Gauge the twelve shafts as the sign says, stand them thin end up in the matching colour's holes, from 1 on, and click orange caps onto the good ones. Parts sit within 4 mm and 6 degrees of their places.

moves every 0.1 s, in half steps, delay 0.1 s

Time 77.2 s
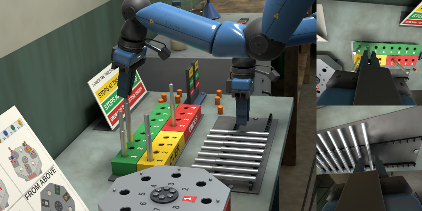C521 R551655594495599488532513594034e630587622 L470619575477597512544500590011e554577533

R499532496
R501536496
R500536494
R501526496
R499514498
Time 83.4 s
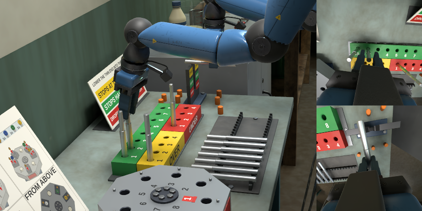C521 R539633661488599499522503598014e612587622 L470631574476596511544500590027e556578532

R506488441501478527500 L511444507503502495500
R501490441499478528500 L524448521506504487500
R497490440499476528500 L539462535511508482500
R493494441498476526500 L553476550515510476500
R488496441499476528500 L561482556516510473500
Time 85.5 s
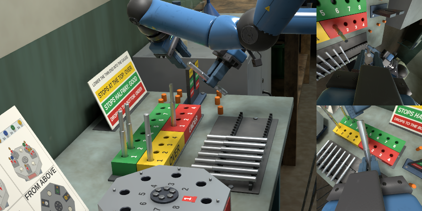C521 R529632618435571474462499592014e644583611 L513611612545576546543436564027e552573541

L504504501
L509508503
L517516507
L522522509
L527526510
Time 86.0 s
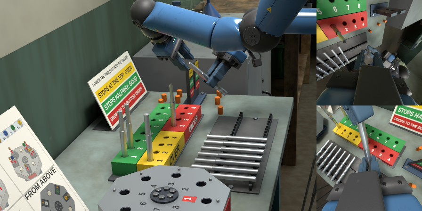C521 R529632618435571474462499592014e644583611 L516614614545576546543436564027e555575541

L527526510
L520518508
L510510505
hold
L502502499499500498500
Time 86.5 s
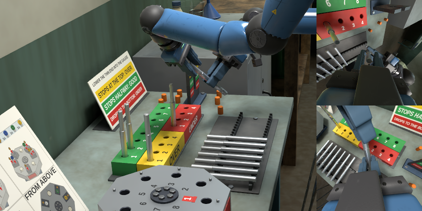C521 R529632618435571474462499592014e644583611 L520619615545576546543436564027e557576540

L500500500499500498482
hold
hold
hold
hold
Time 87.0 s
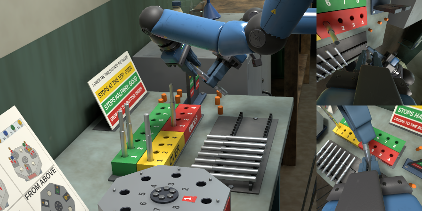C521 R529632618435571474462499592014e644583611 L520619615546576545542436564013e557576541

hold
R500500500500500500520
L502498499500500500495
L502498499500500500504
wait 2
L500498500
L497498499
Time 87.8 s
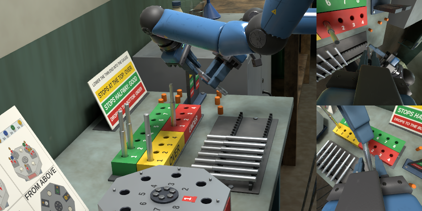C521 R529632618435571474462499592034e644583611 L520619615546576545543436564013e557576541

L490498495499498503500
R501500497 L479500488496496508500
R503502495499502498500 L465502478492494513500
R507506489499506492500 L451502466489492518500
R514514478497512484500 L447500455486490522500
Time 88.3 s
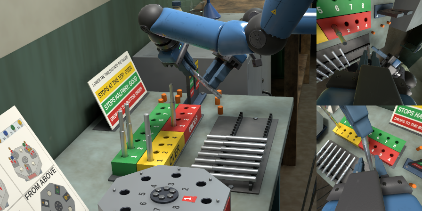C521 R529632617435572474463500593034e644583612 L514620612538582543545443569013e557576539

R519522468495516479500 L452498446485490524500
R521526463494520475500 L457494436485490524500
R523526463493522473500 L462492431487490523500
R525528462494522470500 L466490429487490523500
R525528460494520470500 L466492429485490524500
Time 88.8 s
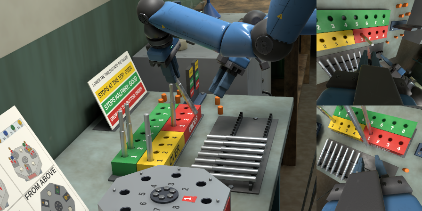C521 R535639608449584480481511597034e644583619 L502619595514593534549464580013e561579533

R525526462493522473500 L466494431485490524500
R523526463493522473500 L466498431484490522500
R525528462492520471500 L466500431485488524500
R525526460492520471500 L467500433487488523500
R525526460494522470500 L471502438486490522500
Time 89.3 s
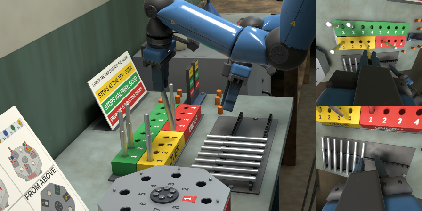C521 R541647598469594483504519598034e637585623 L492618576489597520546487588013e567583527

R525526460494522470500 L474502448487492519500
R523524463493520473500 L482502464492496513500
R520522466494518475500 L489500480496498508500
R515516476496514480500
R510510486496508489500 L500498500
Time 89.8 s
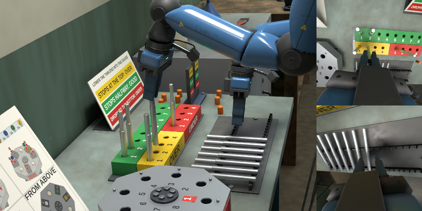C521 R547653588491598482528520594034e628587622 L487619566476596511542500591013e570584525

R506504492
hold
R500500500500500500500
R500500500
hold
hold
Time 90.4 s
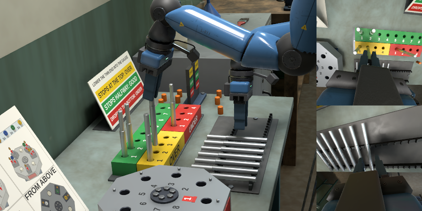C521 R548654586494598482531520593034e627587622 L487619566476596511542500591013e570584525

hold
R502504499500500500491
R501512497
R501522496
R498532494
R497536492
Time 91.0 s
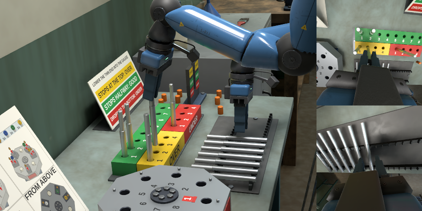C521 R548658586494598482531519593028e626587622 L487619566476596511542500591013e570584525

R499536492
R500526494
R499514496
hold
hold
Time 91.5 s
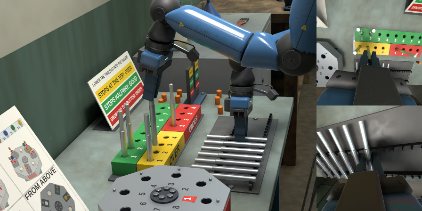C521 R548665584494598482531520593025e624587621 L487619566476596511542500591013e570584525

R503500501500500500475
hold
hold
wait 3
R500498500
R500488500
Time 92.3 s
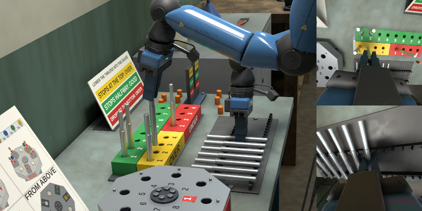C521 R548665584494598482531520593014e624587622 L487619566476596511542500591013e570584525

R501476502
R500462519
R499452540502500499500
R499450566504500499500
R498454589506500498500
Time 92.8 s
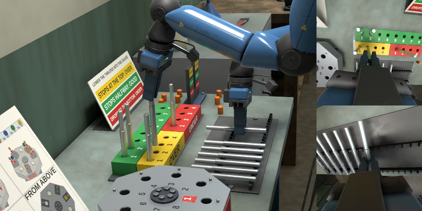C521 R547656590494598482531519593014e628587622 L487619566476596511542500591013e570584525

R498458600508500497500
R497460604508500497500
R497460604508500497500
R497460604509500497500
R497460604509500497500
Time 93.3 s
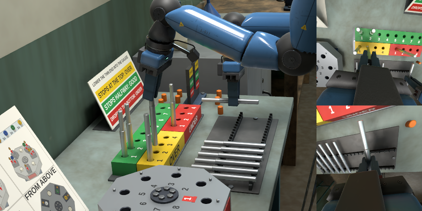C521 R547645618496599487531513594014e628587617 L487619566476596511542500591013e570584525

R497460604508500499500
R498460606508500497500
R498460606508500497500
R493464604509500497500
R486472602509500497500
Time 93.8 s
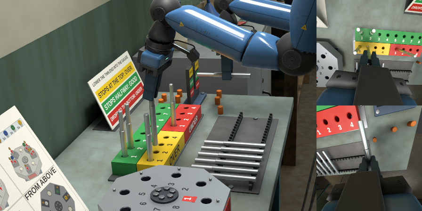C521 R546635646498600494531507595014e618588618 L487619566476596511542500591013e570584525

R474482597508500497500
R467492591508500497500
R472500566
R478502541504500501500
R489500518
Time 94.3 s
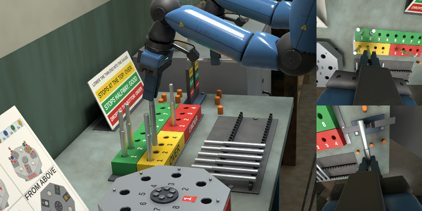C521 R540632668500600499531501595014e605587626 L487619566476596511542500591013e570584525

R497498505
R500496500
hold
R500498500
hold
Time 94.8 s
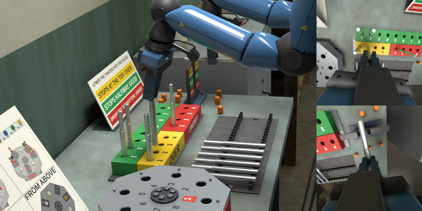C521 R539632670500600500531500595014e605587627 L487619566476596511542500591013e570584525

hold
hold
hold
hold
hold
